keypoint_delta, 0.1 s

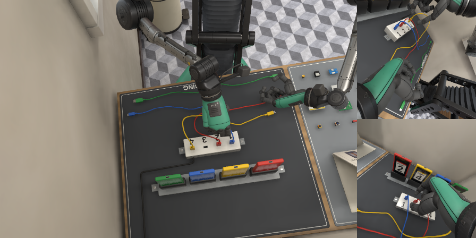R 66 880 302, 23 97 1, 6 -1 -100, 13, tips 15 27 125, 15 67 125, 6 43 74, -10 40 66, -21 39 60. L 211 911 466, -50 19 84, 71 -47 53, 16, tips 17 -25 106, 17 -68 108, 6 -43 74, -10 -40 66, -21 -39 59. Base. Camera 1021, -9 93 35, 100 10 0

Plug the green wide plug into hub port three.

R500500499500501506501501497t500497501i499504500m500500500r500500500l500500500 L500500500497502498503498502t500500500i500501500m500500500r500500500l500500500
